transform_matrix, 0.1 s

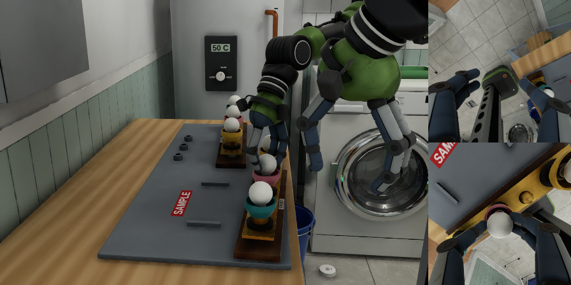R 375 109 126, 0 0 -100, -58 -81 0, 36, tips 0 -28 145, 12 25 147, -12 25 146. L 277 485 271, 0 0 -100, 81 -59 0, 67, tips 0 43 145, 12 -42 147, -12 -41 147. Base. Camera 373 971 470, 12 -94 -33, -99 -13 -1
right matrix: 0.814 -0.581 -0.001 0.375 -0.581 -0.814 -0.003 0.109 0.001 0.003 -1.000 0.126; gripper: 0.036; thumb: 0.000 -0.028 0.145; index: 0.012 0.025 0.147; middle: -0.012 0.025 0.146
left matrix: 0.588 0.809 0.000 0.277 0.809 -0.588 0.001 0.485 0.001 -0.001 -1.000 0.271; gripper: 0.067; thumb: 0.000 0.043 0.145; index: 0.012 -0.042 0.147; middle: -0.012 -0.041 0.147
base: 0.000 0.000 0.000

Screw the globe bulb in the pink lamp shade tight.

right matrix: 0.821 -0.570 -0.002 0.375 -0.570 -0.821 -0.003 0.110 0.000 0.003 -1.000 0.127; gripper: 0.038; thumb: 0.000 -0.030 0.145; index: 0.012 0.026 0.147; middle: -0.012 0.026 0.146
left matrix: 0.588 0.809 0.000 0.277 0.809 -0.588 0.001 0.486 0.001 0.000 -1.000 0.271; gripper: 0.068; middle: -0.012 -0.042 0.147
